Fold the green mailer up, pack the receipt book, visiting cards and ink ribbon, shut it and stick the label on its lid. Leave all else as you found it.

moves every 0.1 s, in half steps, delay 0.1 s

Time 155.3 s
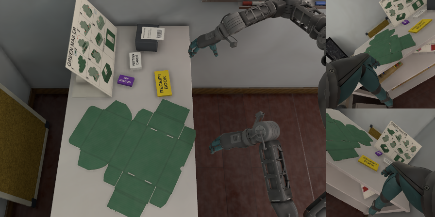C563 R548804476500600500400500500096t515488623i521606624m504606625r487607622e647777525 L565807365500600500600500500096t515512623i521394624m504394625r487393622e613781278

hold
Le506520508
Le517548520
Le525570533
L501500501e529576539
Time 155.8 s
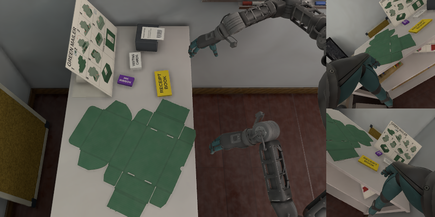C563 R548804475500600500400500500096t515488623i521606624m504606625r487607622e647777525 L565807365500600500600500500096t515512623i521394624m504394625r487393622e614786280

Le532578548
Le536574553
Le536572559
Le538568563
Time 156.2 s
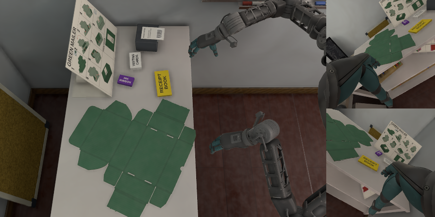C563 R548804475500600500400500500096t515488623i521606624m504606625r487607622e647777525 L565807365500600500600500500096t515512623i521394624m504394625r487393622e621801289

L500500500e538564569
Le541556574
Le543552578
Le543546581
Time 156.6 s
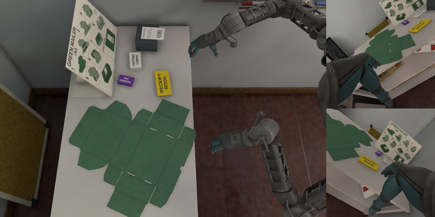C563 R548804475500600500400500500096t515488623i521606624m504606625r487607622e647777525 L565807365500600500600500499096t515512623i521394624m504394625r487393622e628814303

Le543540587
Le543532590
Le532520566
hold
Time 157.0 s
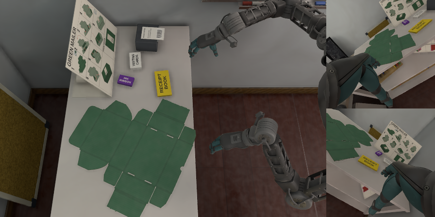C563 R548804476500600500400500500096t515488623i521606624m504606625r487607622e647777525 L565808365500600500600500499096t515512623i521394624m504394625r487393622e637822320

hold
hold
hold
hold
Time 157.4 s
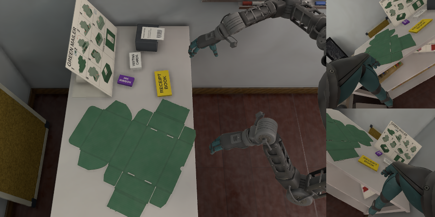C563 R548804475500600500400500500096t515488623i521606624m504606625r487607622e647777525 L565808364500600500600500499096t515512623i521394624m504394625r487393622e639823324

Re500512494
Re498538482
R500500497e498564469
Re495574458
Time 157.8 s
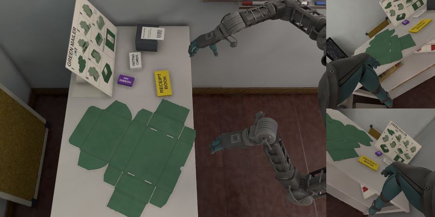C563 R548804476500600500400500500096t515488623i521606624m504606625r487607622e647780524 L565808365500600500600500499096t515512623i521394624m504394625r487393622e639823324

Re492574452
Re490572445
Re487570440
Re486566434
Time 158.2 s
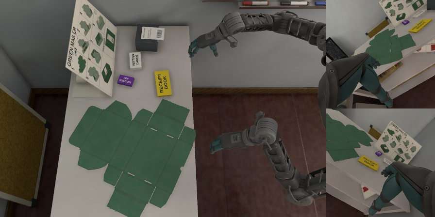C563 R548804476500600499400500500096t515488623i521606624m504606625r487607622e646795514 L565808365500600500600500499096t515512623i521394624m504394625r487393622e639823324

Re483562432
R500500497e482556427
Re482552425
R499498499e479544422
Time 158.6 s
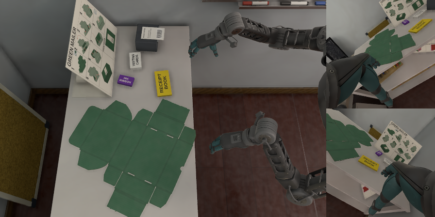C563 R548804476500600499400500500096t515488623i521606624m504606625r487607622e643808501 L565808365500600500600500499096t515512623i521394624m504394625r487393622e639823324

Re478540419
Re478534419
Re482524436
hold
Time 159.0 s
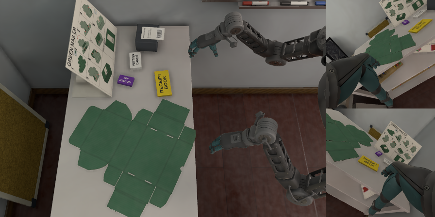C563 R548804476500600499400500500096t515488623i521606624m504606625r487607622e639816484 L565808365500600500600500499096t515512623i521394624m504394625r487393622e639823324

hold
hold
hold
hold
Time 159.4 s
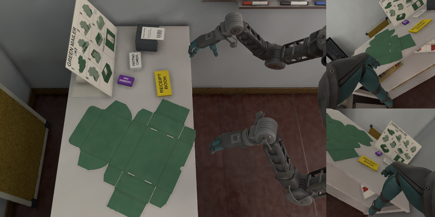C563 R548804476500600500400500500096t515488623i521606624m504606625r487607622e637817480 L565808365500600500600500499096t515512623i521394624m504394625r487393622e639823324

B502500500
B510500500
B523500500
B531500500
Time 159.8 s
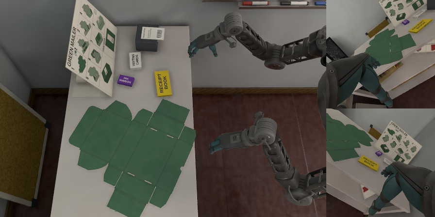C563 R547804476500600500400500500096t515488623i521606624m504606625r487607622e636817480 L564808365500600500600500499096t515512623i521394624m504394625r487393622e638823324

R490496499 B528500500
hold
hold
hold
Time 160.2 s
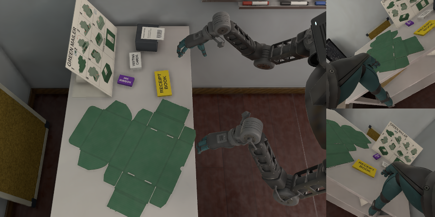C563 R535803476499600500400499500096t515488623i521606624m504606625r487607622e626817480 L552807365499600500600501499096t515512623i521394624m504394625r487393622e628823324

L506502500
hold
hold
hold
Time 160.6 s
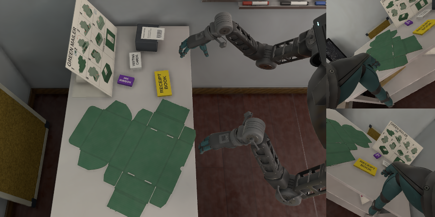C563 R537804476499600500400499500096t515488623i521606624m504606625r487607622e627817480 L554807365500600500600500499096t515512623i521394624m504394625r487393622e628823324

hold
hold
hold
Lt501499500i500499500
